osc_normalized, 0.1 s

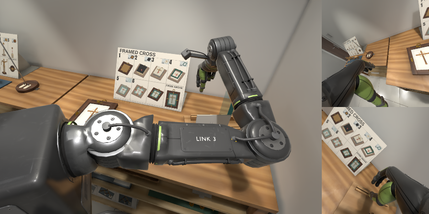R 313 -595 235, -4 3 -100, 93 -36 -5, 21, tips 15 29 124, 23 65 126, 6 65 125, -10 40 66, -22 39 60. L 446 170 313, 0 0 -100, -100 0 0, 96, tips 15 12 123, 21 -106 124, 4 -106 125, -13 -107 122, -28 -104 102. Base. Camera -202 -248 630, 72 -24 -65, -31 -95 0

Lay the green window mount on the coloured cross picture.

[-0.082, -0.127, 0.001, -0.011, -0.013, 0.008, 0.56, 0.000, 0.000, 0.000, 0.000, 0.000, 0.000, 0.000, 0.000, 0.000, 0.000, 0.000, 0.000, 0.000, 0.000, 0.000, 0.000, 0.000, 0.000, 0.000, 0.000, 0.000, -1.00, 0.000, 0.000, 0.000, 0.000, 0.000, 0.000, 0.000, 0.000, 0.000, 0.000, 0.000, 0.000, 0.000, 0.000, 0.000, 0.000, 0.000, 0.000]
